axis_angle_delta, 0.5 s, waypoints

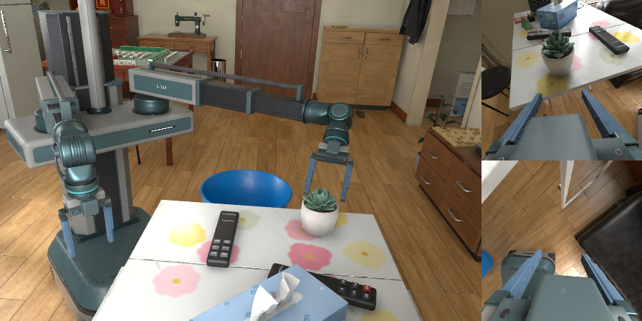R 561 -271 688, 0 0 -100, 0 -100 0, 80. L 834 238 775, 39 -67 -63, -86 -50 0, 80. Camera 1338 -493 1239, -69 60 -40, 65 76 3

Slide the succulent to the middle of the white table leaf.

right position: -0.1 0.0 -0.1; rotation: 0.13 -0.99 0.08 0.1
left position: 4.9 -7.7 -1.5; rotation: 0.86 0.51 -0.03 4.4
